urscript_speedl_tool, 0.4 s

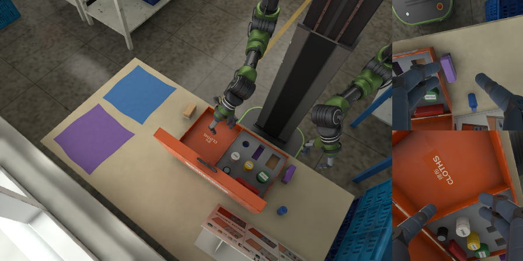R 124 1040 550, 1 99 -10, 87 4 49, 60, tips 0 -39 145, 12 38 146, -12 38 147. L 476 1001 393, -5 100 -5, 59 -1 -80, 51, tips 0 34 146, 12 -34 147, -12 -34 147. Base. Camera 1964, 1 89 46, 100 -1 0

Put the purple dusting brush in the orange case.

speedl(in_tool([0.135, -0.045, -0.008, 0.06, -0.06, 0.69]), a=5) # right
rq_move(133) # right
set_thumb([0.000, 0.000, 0.000]) # right
set_index([0.000, 0.000, 0.000]) # right
set_middle([0.000, 0.000, 0.000]) # right
speedl(in_tool([-0.043, -0.017, 0.035, -0.03, -0.04, -0.28]), a=5) # left
rq_move(156) # left
set_thumb([0.000, 0.000, 0.000]) # left
set_index([0.000, 0.000, 0.000]) # left
set_middle([0.000, 0.000, 0.000]) # left
set_base([0.000, 0.000, 0.000])
